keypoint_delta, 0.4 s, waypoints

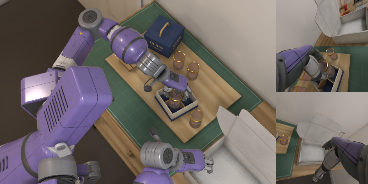R 123 1163 361, 0 100 0, 99 0 15, 96, tips 15 -12 123, 21 106 124, 4 106 125, -13 107 122. L 107 1318 688, 0 100 0, -99 0 11, 44, tips 15 -17 124, 24 -76 126, 7 -76 125, -10 -42 56. Base. Camera 1463, -3 88 47, 100 3 0

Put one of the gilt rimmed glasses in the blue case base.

R500500500 L499530501516501496487500500t500488498i499506499m500505499r500501501 B500500500
